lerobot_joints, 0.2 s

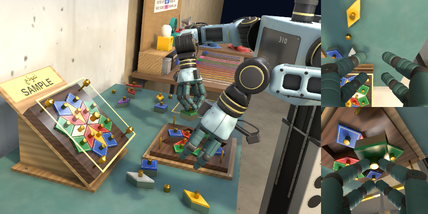R joints 63 64 -73 134 -87 73 48, 319 -112 131, -13 40 -91, -95 -30 0, 9, tips 18 -13 131, 19 12 131, -19 9 129, -19 -7 129. L joints 109 81 -112 121 -93 62 100, 474 291 174, 36 -21 -91, 50 87 0, 21, tips 19 19 131, 19 -19 131, -19 -19 131, -19 19 131. Torso joints 715. Base. Camera 741 875 522, -27 -89 -36, -96 25 10
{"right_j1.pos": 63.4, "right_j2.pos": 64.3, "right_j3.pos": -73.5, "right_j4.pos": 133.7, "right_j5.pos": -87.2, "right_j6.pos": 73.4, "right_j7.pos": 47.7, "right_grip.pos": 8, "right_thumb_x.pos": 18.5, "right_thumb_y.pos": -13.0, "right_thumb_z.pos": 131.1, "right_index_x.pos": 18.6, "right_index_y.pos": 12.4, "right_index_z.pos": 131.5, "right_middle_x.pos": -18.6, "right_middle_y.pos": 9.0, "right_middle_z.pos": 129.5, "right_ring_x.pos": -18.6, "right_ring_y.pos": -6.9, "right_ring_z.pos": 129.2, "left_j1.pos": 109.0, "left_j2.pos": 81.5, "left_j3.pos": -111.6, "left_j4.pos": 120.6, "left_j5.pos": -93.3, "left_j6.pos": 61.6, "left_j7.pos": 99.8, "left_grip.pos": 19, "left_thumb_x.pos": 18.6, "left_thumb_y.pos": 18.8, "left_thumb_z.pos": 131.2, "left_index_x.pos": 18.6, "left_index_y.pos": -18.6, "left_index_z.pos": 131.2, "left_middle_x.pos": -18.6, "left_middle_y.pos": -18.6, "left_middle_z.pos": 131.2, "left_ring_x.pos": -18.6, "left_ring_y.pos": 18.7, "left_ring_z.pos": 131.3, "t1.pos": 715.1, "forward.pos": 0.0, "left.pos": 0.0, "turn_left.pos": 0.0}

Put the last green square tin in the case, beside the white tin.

{"right_j1.pos": 59.8, "right_j2.pos": 61.8, "right_j3.pos": -76.7, "right_j4.pos": 132.6, "right_j5.pos": -92.7, "right_j6.pos": 70.5, "right_j7.pos": 46.5, "right_grip.pos": 0, "right_thumb_x.pos": 18.5, "right_thumb_y.pos": -9.5, "right_thumb_z.pos": 129.3, "right_index_x.pos": 18.6, "right_index_y.pos": 6.3, "right_index_z.pos": 129.0, "right_middle_x.pos": -18.6, "right_middle_y.pos": 8.3, "right_middle_z.pos": 129.1, "right_ring_x.pos": -18.6, "right_ring_y.pos": -6.4, "right_ring_z.pos": 129.0, "left_j1.pos": 109.0, "left_j2.pos": 81.5, "left_j3.pos": -111.6, "left_j4.pos": 120.7, "left_j5.pos": -93.3, "left_j6.pos": 61.6, "left_j7.pos": 99.8, "left_grip.pos": 19, "left_thumb_x.pos": 18.6, "left_thumb_y.pos": 19.0, "left_thumb_z.pos": 131.2, "left_index_x.pos": 18.6, "left_index_y.pos": -19.0, "left_index_z.pos": 131.1, "left_middle_x.pos": -18.6, "left_middle_y.pos": -19.0, "left_middle_z.pos": 131.1, "left_ring_x.pos": -18.6, "left_ring_y.pos": 19.0, "left_ring_z.pos": 131.1, "t1.pos": 715.1, "forward.pos": 0.0, "left.pos": 0.1, "turn_left.pos": 0.0}
